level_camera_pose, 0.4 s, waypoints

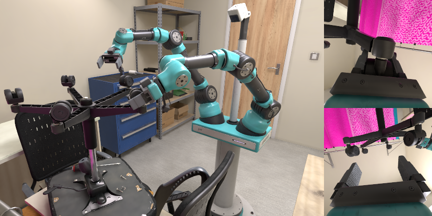R -285 136 1115, -16 45 -88, 98 -1 -19, 94. L -107 220 718, -86 47 -20, 23 1 -97, 48. Camera 1415, 0 32 95, 100 0 0
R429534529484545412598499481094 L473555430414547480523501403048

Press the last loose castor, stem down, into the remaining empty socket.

R429534529484545412598499482094 L471555430413545479523500403038
